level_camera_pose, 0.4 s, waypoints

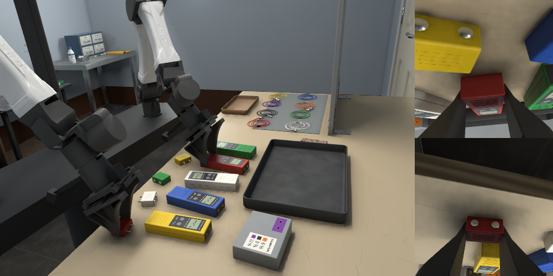R -213 415 530, 50 86 -14, 27 0 96, 39. L -27 410 793, 56 76 -32, 51 -1 86, 45. Camera 429, -3 40 92, 100 8 0
R447604382550586486527500596039 L493603448556576468551499586045

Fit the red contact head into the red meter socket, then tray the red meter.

R445603383547587487526500596029 L492602450555578469551498586035
